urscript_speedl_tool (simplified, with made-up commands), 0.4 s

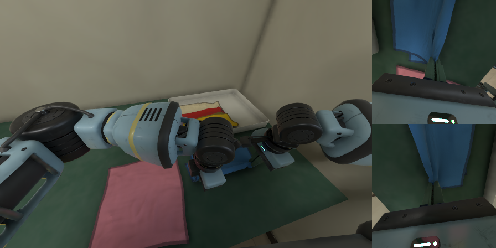R 237 404 218, -3 99 10, -25 -10 96, 2. L 51 401 165, -2 100 8, 26 8 -96, 2. Base. Head -5 45. Camera 442, 0 71 71, 100 0 0

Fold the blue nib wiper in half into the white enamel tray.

right: speedl(in_tool([-0.001, -0.045, 0.025, 0.15, 0.00, 0.00]), a=5)
right: rq_move(253)
left: speedl(in_tool([-0.001, 0.046, 0.025, -0.15, 0.00, -0.02]), a=5)
left: rq_move(255)
set_base([0.000, 0.000, 0.000])
set_head([0.00, 0.00])
